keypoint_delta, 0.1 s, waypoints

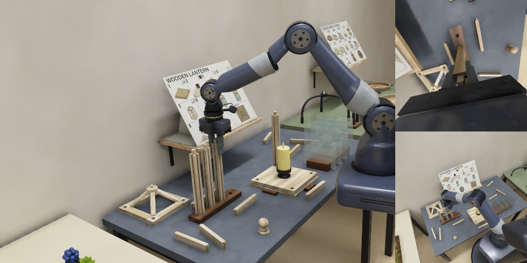R 21 523 1356, 0 100 0, 75 0 -66, 24. Base. Camera 1462, -3 31 95, 100 9 0

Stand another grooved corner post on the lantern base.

R500488501516500484481500514
